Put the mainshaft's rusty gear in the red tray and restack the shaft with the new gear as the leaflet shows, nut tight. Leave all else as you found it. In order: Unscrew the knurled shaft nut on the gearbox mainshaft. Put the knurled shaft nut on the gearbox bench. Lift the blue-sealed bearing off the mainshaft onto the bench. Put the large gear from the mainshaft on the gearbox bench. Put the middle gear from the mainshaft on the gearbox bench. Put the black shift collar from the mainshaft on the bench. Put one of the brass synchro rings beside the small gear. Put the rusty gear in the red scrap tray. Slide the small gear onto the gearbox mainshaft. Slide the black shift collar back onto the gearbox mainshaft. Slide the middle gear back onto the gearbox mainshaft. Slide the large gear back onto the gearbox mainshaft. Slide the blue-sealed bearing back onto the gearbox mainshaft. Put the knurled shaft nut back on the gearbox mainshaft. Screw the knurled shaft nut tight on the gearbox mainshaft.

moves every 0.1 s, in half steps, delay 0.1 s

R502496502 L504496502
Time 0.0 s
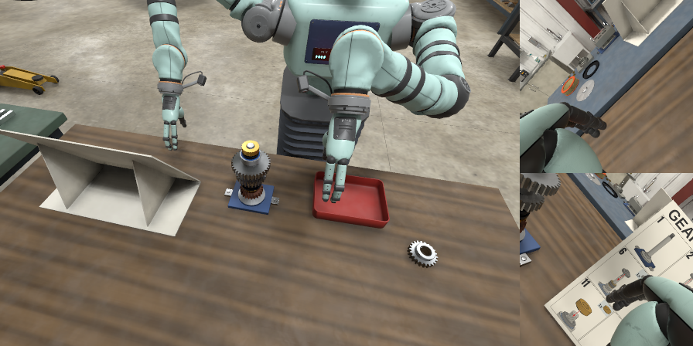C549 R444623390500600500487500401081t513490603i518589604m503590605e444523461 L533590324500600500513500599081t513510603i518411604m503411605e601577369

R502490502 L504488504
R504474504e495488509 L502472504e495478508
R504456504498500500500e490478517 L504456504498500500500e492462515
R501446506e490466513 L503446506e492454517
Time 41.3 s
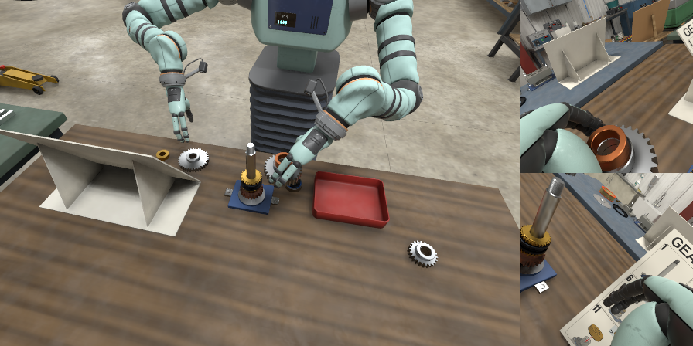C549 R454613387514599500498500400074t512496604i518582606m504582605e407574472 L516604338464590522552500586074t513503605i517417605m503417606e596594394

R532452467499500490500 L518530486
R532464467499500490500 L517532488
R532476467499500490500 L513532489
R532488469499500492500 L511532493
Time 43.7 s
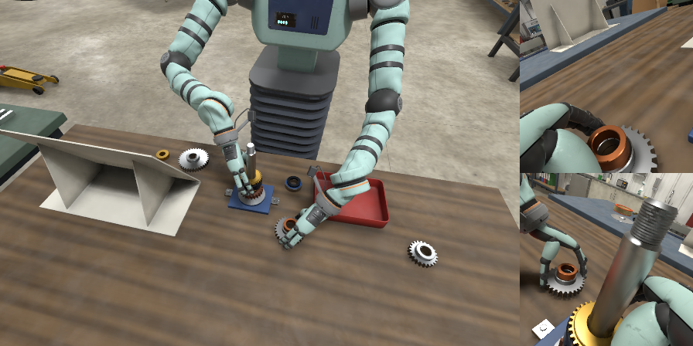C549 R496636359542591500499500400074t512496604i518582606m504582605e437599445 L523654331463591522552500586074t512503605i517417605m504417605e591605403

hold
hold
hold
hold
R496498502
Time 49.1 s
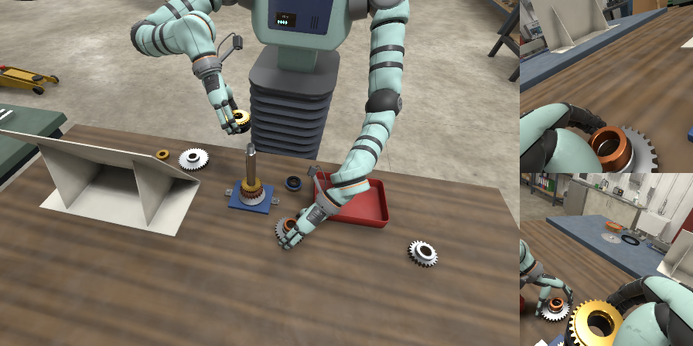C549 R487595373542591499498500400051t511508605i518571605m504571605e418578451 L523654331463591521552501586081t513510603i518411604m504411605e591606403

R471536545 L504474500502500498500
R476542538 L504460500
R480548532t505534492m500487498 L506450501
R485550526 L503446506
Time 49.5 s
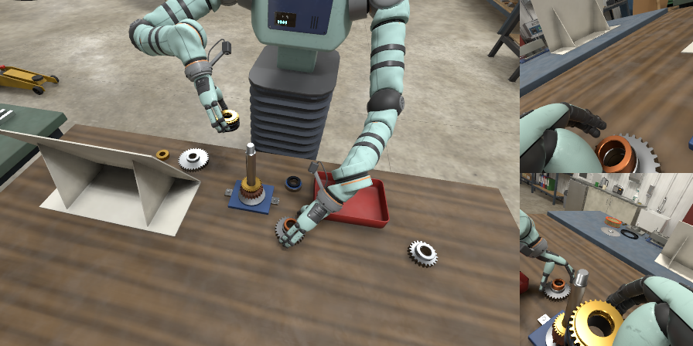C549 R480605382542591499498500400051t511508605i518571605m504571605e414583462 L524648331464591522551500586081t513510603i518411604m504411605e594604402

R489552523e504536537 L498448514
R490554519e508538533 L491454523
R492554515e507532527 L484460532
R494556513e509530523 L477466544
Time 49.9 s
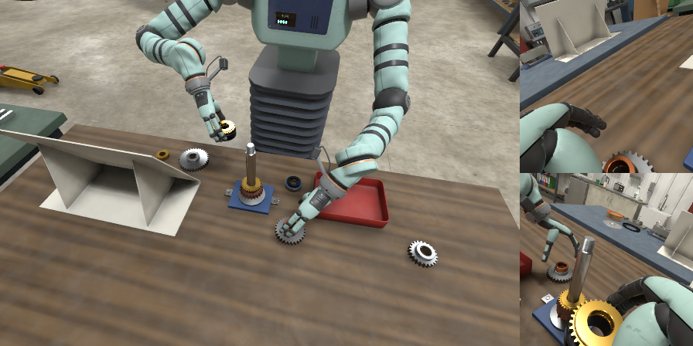C549 R477616386542591499498500400051t512508605i518571605m503571605e415589468 L523639333464591521551500586081t513510603i518411604m504411605e596604402

R495556511e512528521 L470474553
R497556510e512526519 L463482558
R497556508 L457488560
R499556506 L454496555
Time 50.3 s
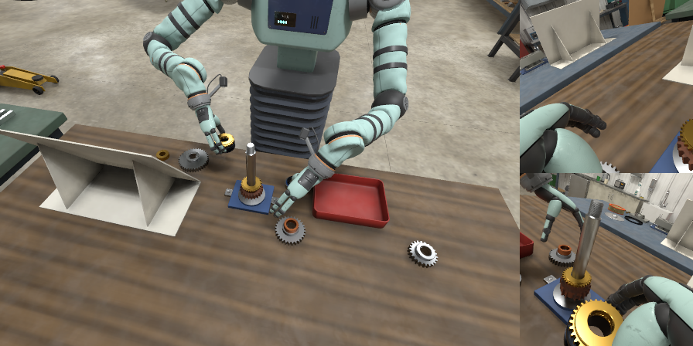C549 R476631388542591500499500400051t512508605i518571605m503571605e418597475 L515633345464591521551500586081t513510603i518411604m504411605e596609406

R499556506 L454506547
R500556504 L455516539
R500552502 L456520533
R502544502 L461520528
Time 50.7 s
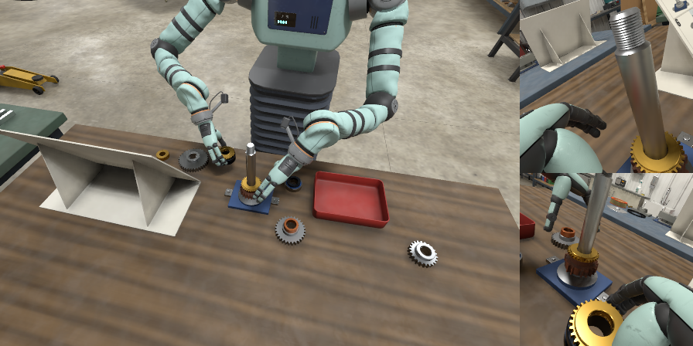C549 R476645389542591500499500400051t512508605i518571605m503571605e422603477 L504636355464591522551500586081t513510603i518411604m504411605e590612410

R500534502 L469516523
R502526502 L478510518
R502516502 L487504511e496496496
hold
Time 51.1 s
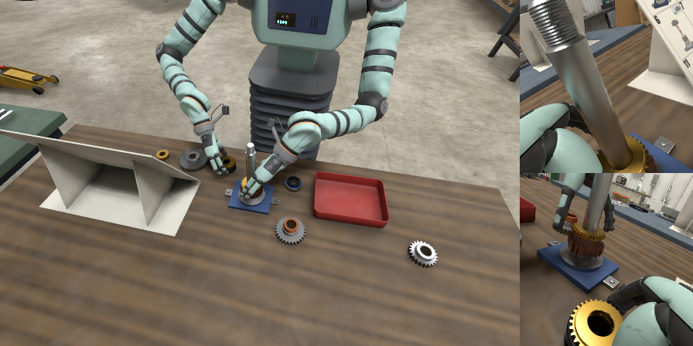C549 R476654389542591500499500400051t512508605i518571605m503571605e424605478 L498639359464591522552500586081t513510603i518411604m504411605e586612411

L502498502
hold
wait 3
R504496500
hold
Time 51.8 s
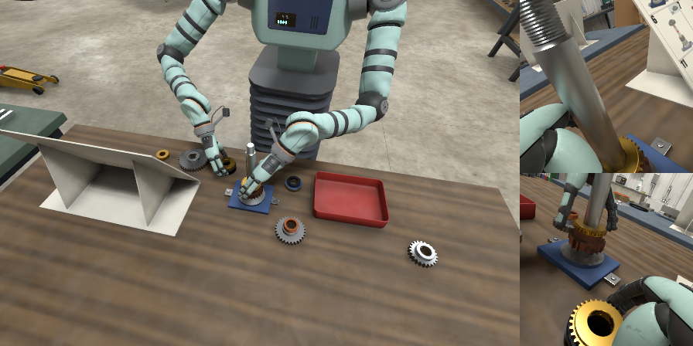C549 R476654389542591499498500400051t512508605i518571605m503571605e424605478 L497640359464591522552500586081t513510603i518411604m504411605e587612410

hold
R504498502t504531493i499480497m501489498 Lt500499500i500502501m500501500
Rt502514499i499491500m500495500 Lt500494501i500512501m500507500
Rt500499500i500501500m500500501 Lt500489501i500517501m500512500
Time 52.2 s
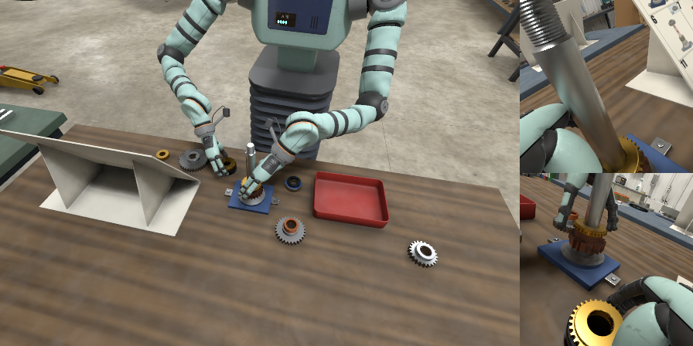C549 R476654389542591499498500400051t512507605i517572605m503571605e424606478 L497640359464591522552500586081t513508604i518415605m504413605e587612410

Rm500501500 Lt500485501m499512500
Rt500499500i500502500m500502500 Lt500487500i500512500m499512500
R502498500t500499500i500502500m500503500 Lt500488500i500513500m500512500
Rt500497500i500504500m500505500 Lt500488500i500500501m500512500
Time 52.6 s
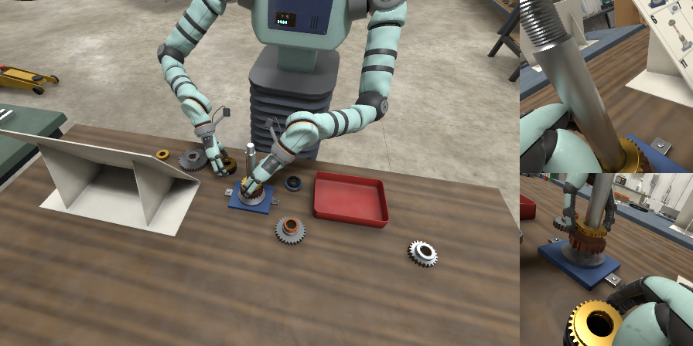C549 R476654389542591499498500400056t512504605i517574605m503572605e424606478 L497640359464591522551500586052t513493605i518430605m503428605e587612410

Rt500491499i500509500m500512500 Lt500498500i500501500m500505500
Rt501489499i500510500m500516500 Lt500490499i499507499m500500499
Rt501493500i500505500m501515500 Lt501482498i499514499m500503499
Rt501498500m501510499 Lt501477496i499517498m500506498
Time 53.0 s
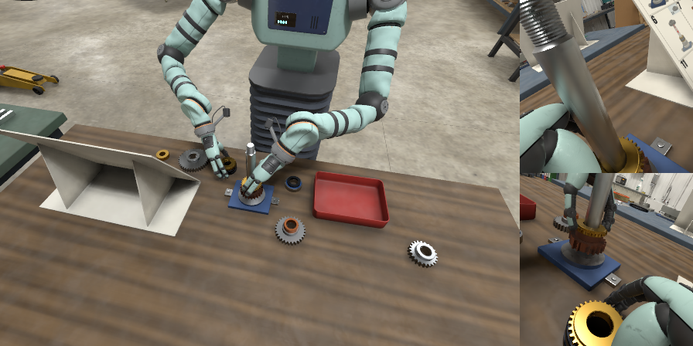C549 R476654389542591499498500400079t513494604i518584606m503587605e424606478 L497640359464591522552500586050t513492604i518430605m503429605e587612410

L502486502m500507499
Rt500502500m500497500 L502470502t501477497m500508499
Rm500493500 L502446500i500517498
Rm499493501 L504424500
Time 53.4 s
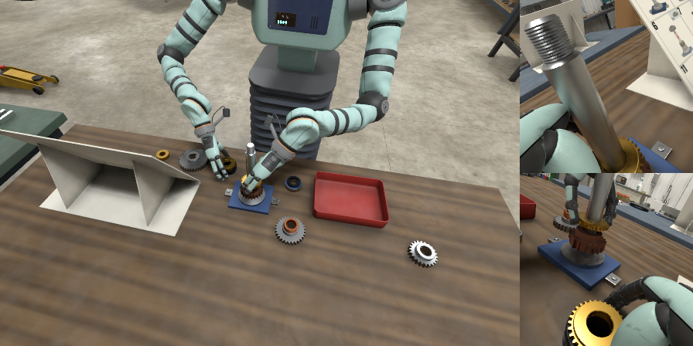C549 R476654389542591500499500400078t513496604i517583606m504589605e424606478 L497636360464591522551500586049t512491605i517430605m503430605e587612410

L504406502
Rm500498500 L502396502
Rm500498500 L502394500
Rm500498500 L504400500
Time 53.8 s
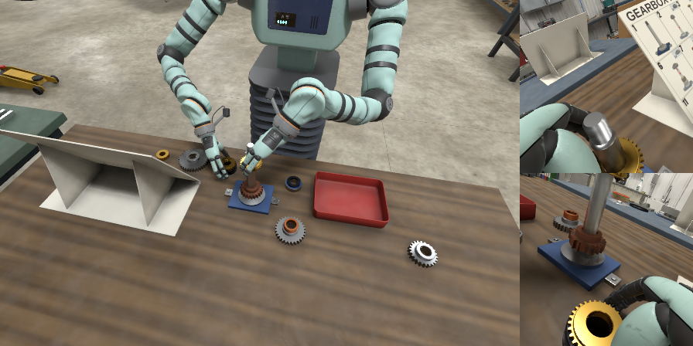C549 R476654389542591499499500400075t513496604i517583606m504583605e424606478 L497613359464591522551500586049t512491605i518430606m503430605e585604402

L504416502
L506434501
L519452496500498500500t503477496
L533466490
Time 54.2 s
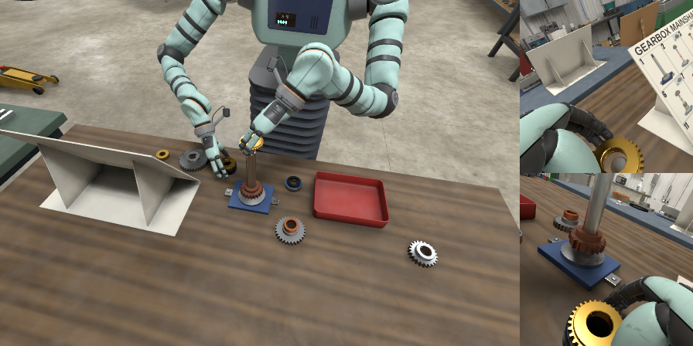C549 R476654389542591499499500400074t513496604i517583606m504583605e424606478 L499598359464591521551500586049t512491605i518430606m503430605e584598397

L555476480500496502500
L578486473500494500500
L592494468500492500500
L597500465500490500500e559508509
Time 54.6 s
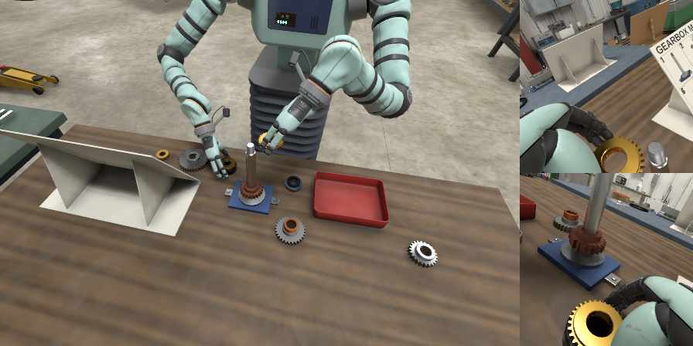C549 R476654389542591499498500400074t513496604i517583606m504583605e424606478 L514595353462591519547500588049t513491605i518430606m503430605e595598396

L599502465500490500500e559508513
L599502465500488500500e559502513
L599502465500488500500e557500512
L599504465500488498500e553500514
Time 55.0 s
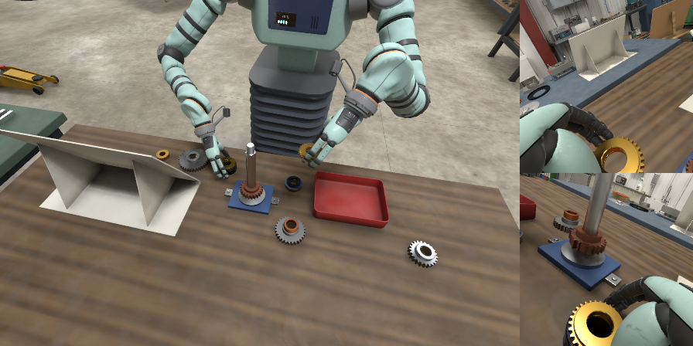C549 R476654389542591499498500400074t513496604i517583606m504582605e424605478 L533596345461590516540501592049t513491605i518430606m503430605e605599398

L599506465500488498500
L599508465500486500500
L597510465500486500500
L597512465500486498500e534500518
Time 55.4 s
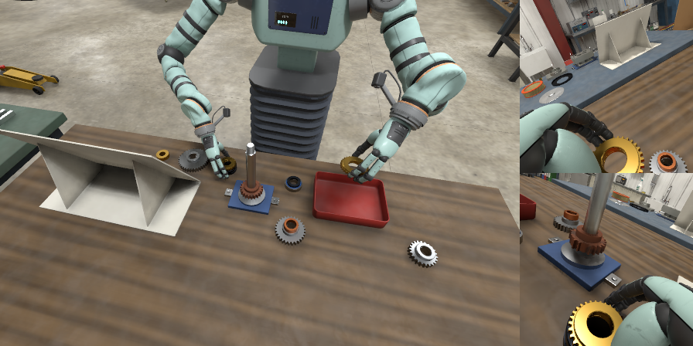C549 R476654389542591499498500400074t513496604i517583606m504582605e424606478 L558599336459590513530500595049t513491605i518430606m503430605e620599403

L597514465500486498500
L594518466500486500500
L594522466500486500500
Rm500501500 L594526466498486500500
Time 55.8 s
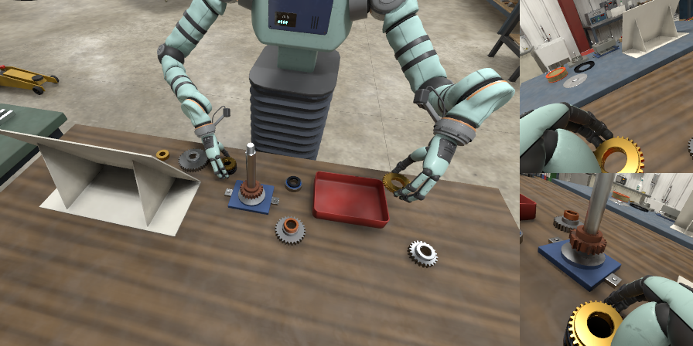C549 R476654389542591500498500400074t513496604i517583606m504582605e424605478 L579604328458590509520500598049t513491605i518430606m503430605e627598407

L592532468498486498500e511502511
L588536470500488498500e505502507
L584546469500488498500
L580554471498488498500
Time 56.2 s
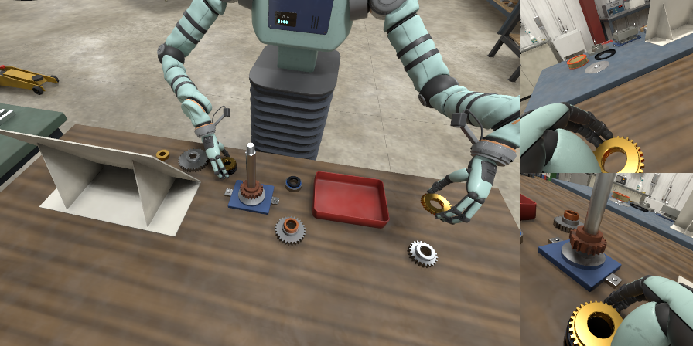C549 R476654389542591500498500400074t513496604i517583606m504583605e424605478 L599613320457590505510499599049t513491605i518430606m503430605e630598409

L571564474498490500500
L561574479500490500500
L544578485500492498500
L527576491498494498500
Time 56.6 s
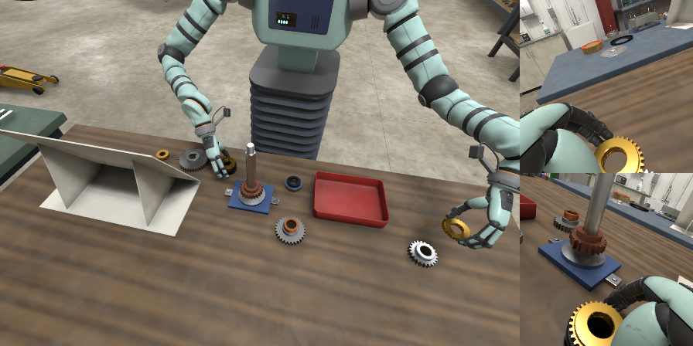C549 R476654389542591500498500400075t513496604i517583606m504583605e424605478 L613629314457590502504499600049t513491605i518430606m503430605e628599409

L512560497498496498500
L502542500
L498522502
hold
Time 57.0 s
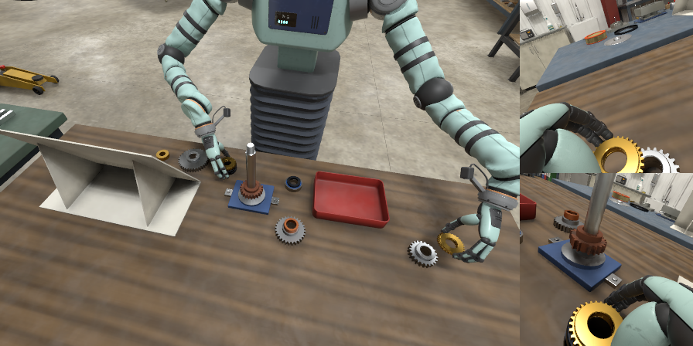C549 R476654389542591500498500400075t513496604i517583606m504583605e424605478 L615640314457590501502500600049t513491605i518430606m503430605e626600409

hold
hold
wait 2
R498498504 L498494502
L496494504
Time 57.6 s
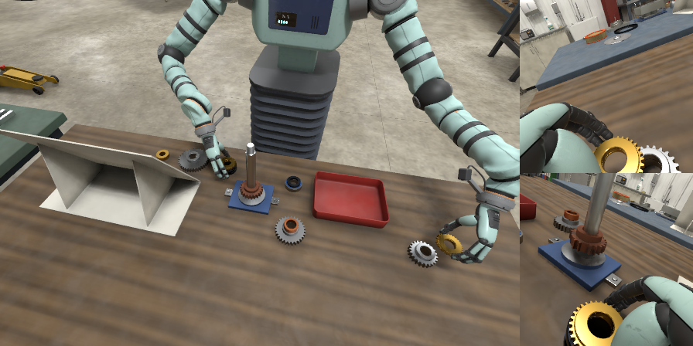C549 R476654389542591500498500400075t513496604i517583606m504583605e424605478 L614640313458591501502500600049t513491605i518430606m503430605e626601409

Rm500499500
hold
hold
L484500502
Rm499499500 L470506503
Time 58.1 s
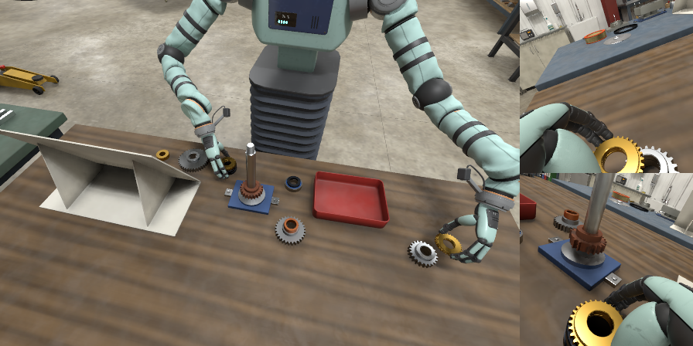C549 R476654389542591500499500400074t513496604i517583606m504583605e424605478 L614640314458591501502500600049t513491605i518430606m503430605e625601409

L465512504
L467516504
L477520503
L490520503
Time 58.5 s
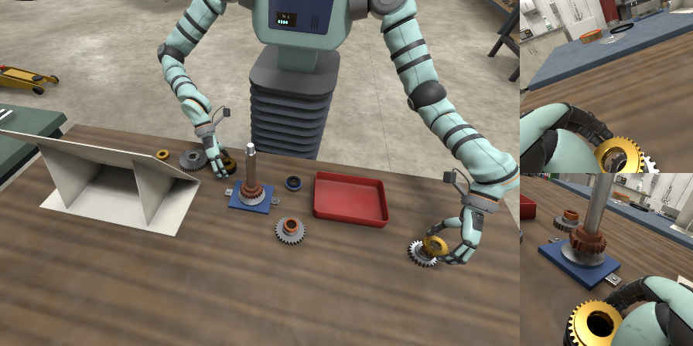C549 R476654389542591499499500400074t513496604i517583606m503583605e424605478 L607644314458591501502500600049t513491605i518430606m503430605e623604410

L496518504
L498512504
L500504502
Rm500500501
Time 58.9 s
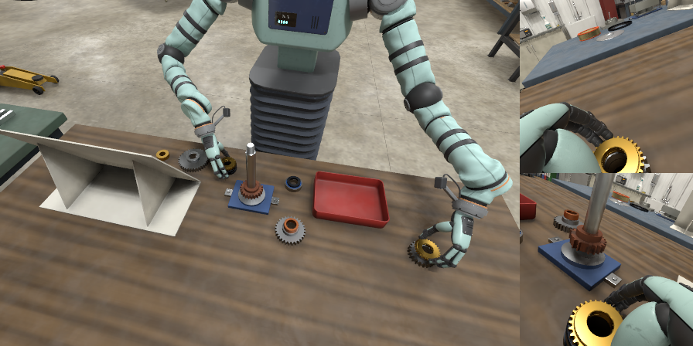C549 R476654389542591499499500400074t513496604i517583606m503583605e424605478 L606649314457591501502500600049t513491605i518430606m503430605e621604410

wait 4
L502498502
hold
hold
hold
Rm500500499 L500498502t500488499i499508499m500503499
Lt499500500i500500501m500501500
Lt500501500i500499500m500499500
Lt500501500i500499500m500498500
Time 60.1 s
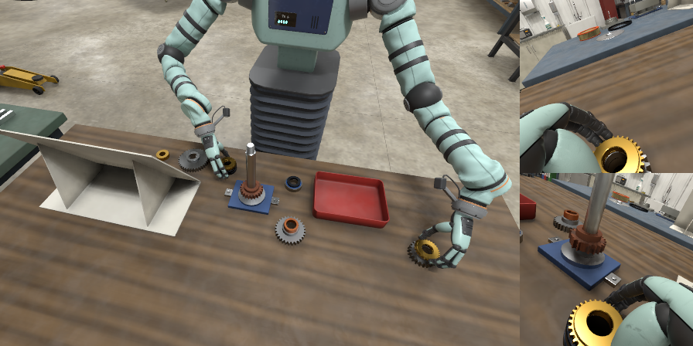C549 R476654389542591499498500400074t513496604i517583606m504583605e424605478 L606649314458591501502500600053t514493605i518428606m503428605e621604410

Lt500502500i500498500m500498500
Lt500502500i500497500m500497500
Rm500500501 Lt500509500i500492500m500492500
Lt500512500i500488500m500488500
Lt499510500i500491500
hold
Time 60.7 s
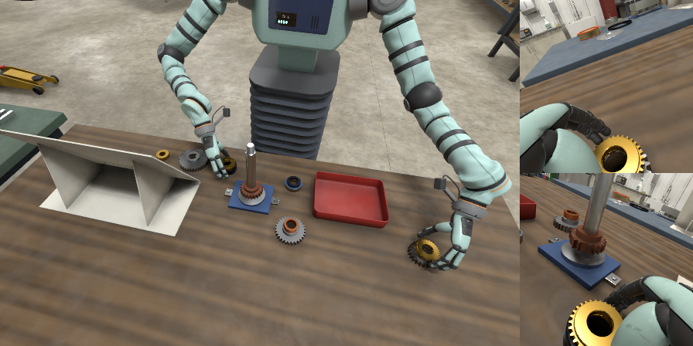C549 R476654389542591499498500400074t513496604i517583606m504583605e424605478 L606649314458591501502500600074t513504605i518417606m503419605e621604410

hold
hold
Rm499500500 L502486502
L504470502
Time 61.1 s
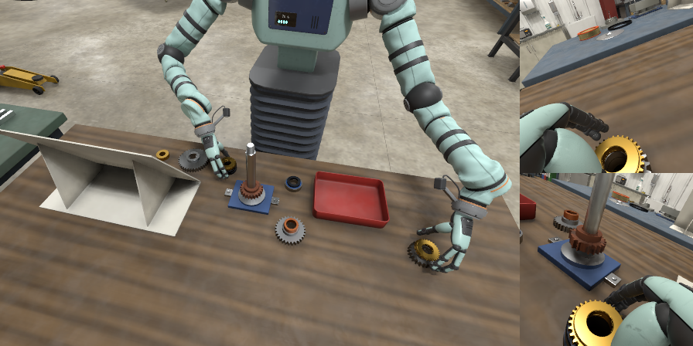C549 R476654389542591499498500400074t513496604i517583606m504582606e424605478 L606649314458591501502500600078t513506605i518415606m503415605e621604410

L504456502
L498444504
L485444510500502500500
L466454516500506500500
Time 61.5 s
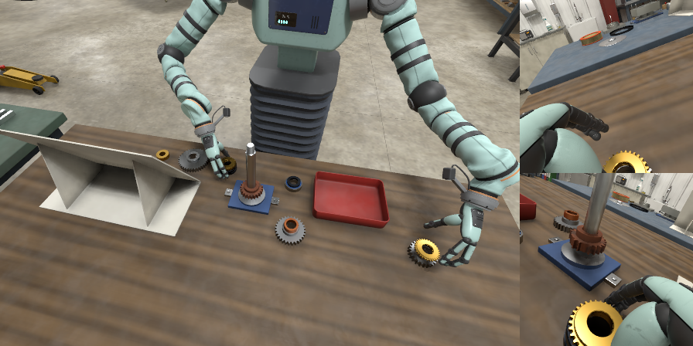C549 R476654389542591499499500400074t513496604i517583606m503583605e424605478 L605638315458591501502500600078t513506604i518416606m503415605e625603411

L443466524500508500500
L422476531500510500500e483522512
L409486536500512502500e474526513
L405496538500514502500e473524511
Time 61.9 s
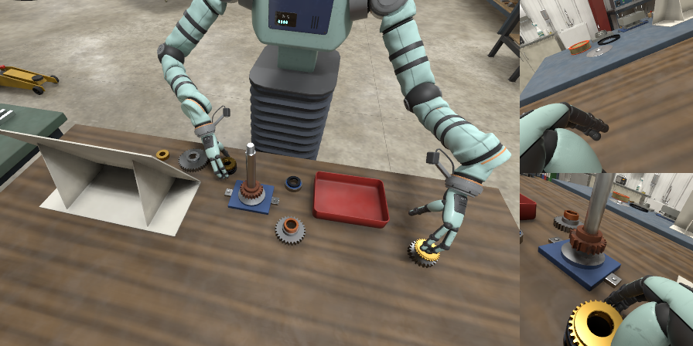C549 R476654389542591499499500400074t513496604i517583606m503583605e424605478 L589633321458591504510500600078t513506604i518416606m503415605e622608414

L403500537500514500500e471520507
L403502537502516500500e467518504
Rm500500499 L403502537502516502500
L405502538500516502500
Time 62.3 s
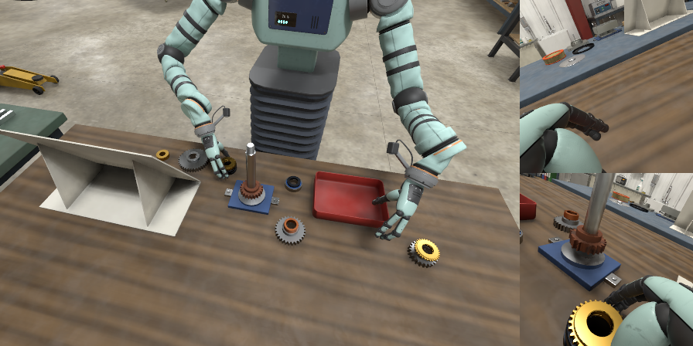C549 R476654389542591499499500400074t513496604i517583606m503583605e424605478 L568634329459591509521500598078t513506604i518416606m503415605e615612415

L405502538500518502500
L405502536500518500500
Rm500500501 L405502536500516500500
L405502538500516500500
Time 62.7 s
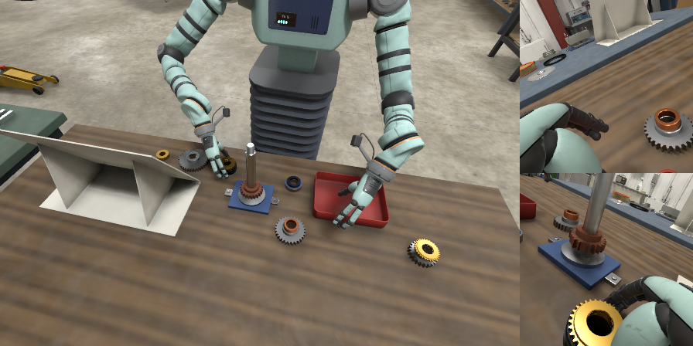C549 R476654389542591500499500400074t513496604i517583606m503583605e424605478 L547635337461591514533500594078t513506604i518416606m503415605e607615415

L403502537500516502500e446508498
L405504538500516502500
L407506538500514500500
L407506538500514500500
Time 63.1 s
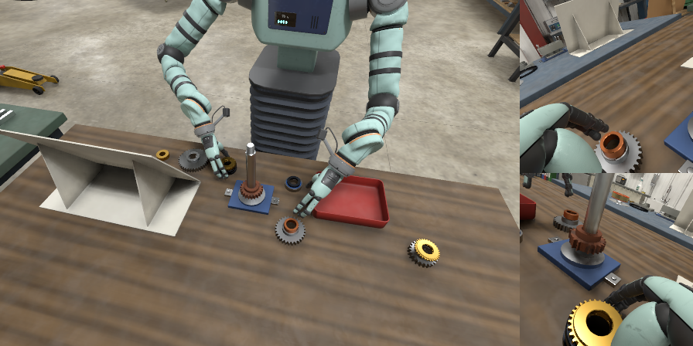C549 R476654389542591499498500400074t513496604i517583606m503583605e424605478 L526637345462591518544500590078t513506604i518416606m503415605e596616415

L409510540500512502500e456496495
L411516540500510502500e469492490
L421522539500508500500e480488484
L435526539e488488483
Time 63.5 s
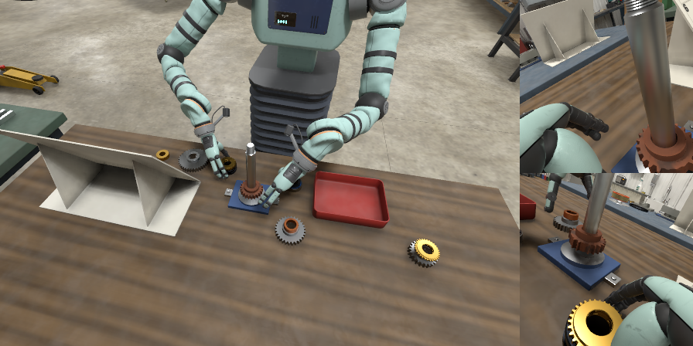C549 R476654389542591499498500400074t513496604i517583606m504583605e424605478 L506641354464591521551500586078t513506604i518416606m503415605e588614413

L452526531e489492491
L467518522e491494495
L480510514e495494493
hold
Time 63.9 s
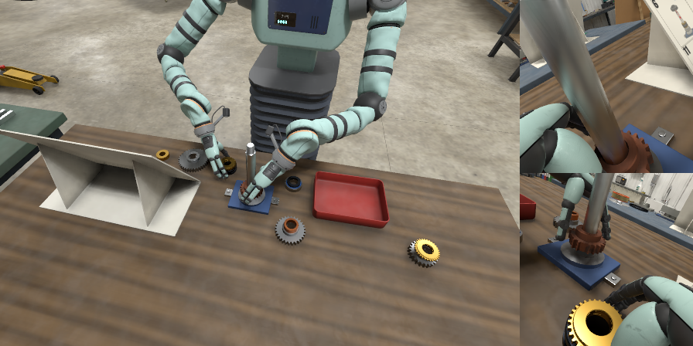C549 R476654389542591499498500400074t513496604i517583606m504583605e424605478 L497646359464591521551500586078t513506604i518416606m503415605e586613412

L502498502
hold
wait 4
L504496500
hold
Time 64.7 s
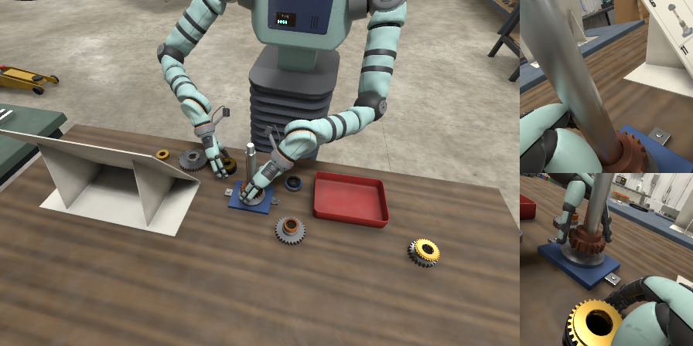C549 R476654389542591499498500400074t513496604i517583606m504583605e424605478 L497646359464591521551500586078t513506604i518416606m503415605e586613412

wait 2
Rm499501500 Lt500494500i500502500m500506500
Lt500489500i500508500m500511500
Lt500489500i500509499m500512500
Lt500490500i500509499m500512500
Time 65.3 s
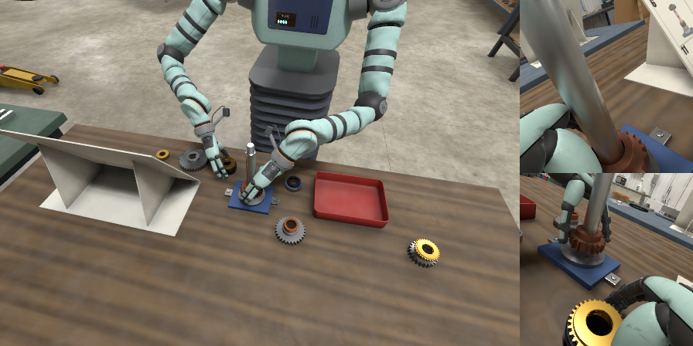C549 R476654389542591499499500400074t513496604i517583606m503583605e424605478 L497646359464591521551500586064t513499605i518421606m503423605e587613411

Lt500501500i500501500m501500500
Lt500488500i499504501m500503500
Lt501474498i499512501m500507499
Lt502464494i499519499m500511498
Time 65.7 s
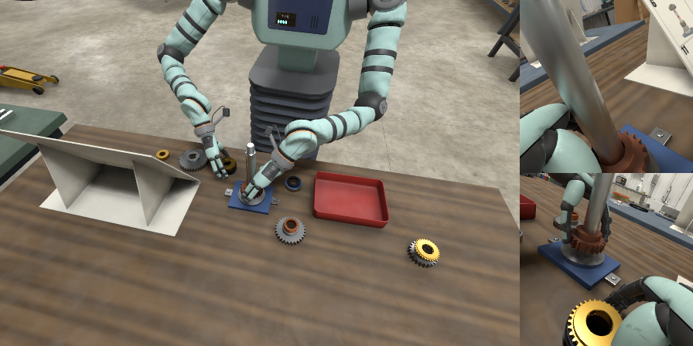C549 R476654389542591499499500400074t513496604i517583606m503583605e424605478 L497646359464591521551500586060t513497605i518424606m503425605e587613411

Lt502466494i500519499m501512498
L500494500i500521498m501514498
L500490500
L502486502
L502474502m500513498
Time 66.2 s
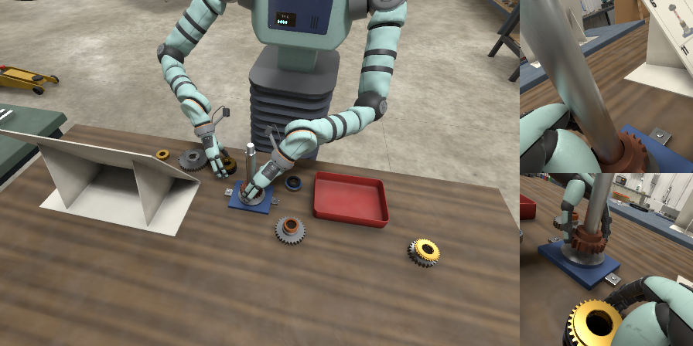C549 R476654389542591499499500400074t513496604i517583606m503583605e424605478 L497645359464591522551500586058t512495605i518425606m504425605e587613411

L502462502
L502450502
Rm500500499 L502438502
Rm500500499 L502432500
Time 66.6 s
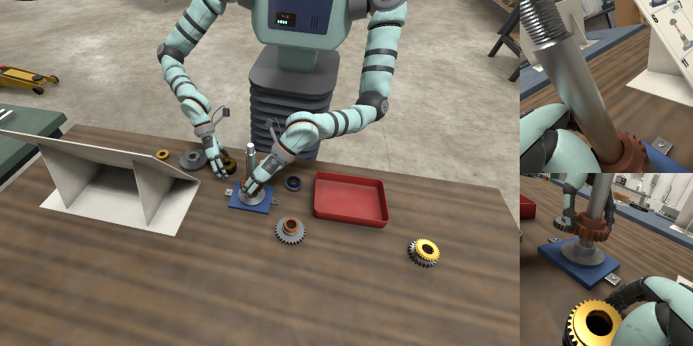C549 R476654389542591499499500400074t513496604i517583606m503583605e424605478 L497637359464591521551500586058t512495605i518425606m503425605e587611409

Rm500499500 L502430500t504466494
Rm500500501 L502432500
L502432502
L502432502
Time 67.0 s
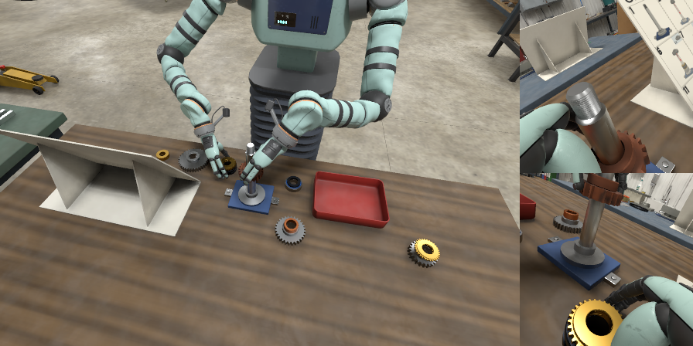C549 R476654389542591499498500400074t513496604i517583606m503583605e424605478 L497622359464591521551500586058t513495605i518425606m503425605e586607405

L502432502
L502434500
L502434500
L504436502500502500500
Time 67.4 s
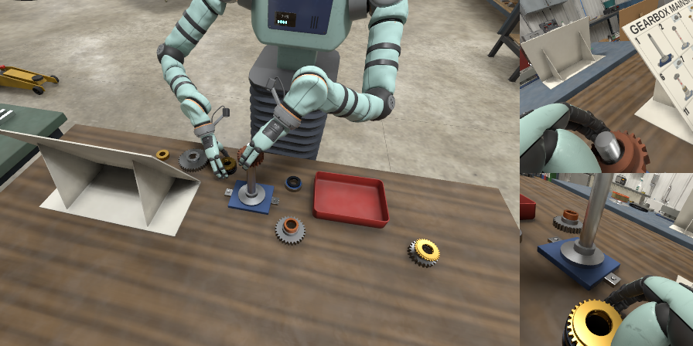C549 R476654389542591499498500400074t513496604i517583606m503583605e424605478 L497609359464591521551500586058t513495605i518425606m503425605e584602400

L506440503
L514448500500502500500
L528460499
L546472499500504500500
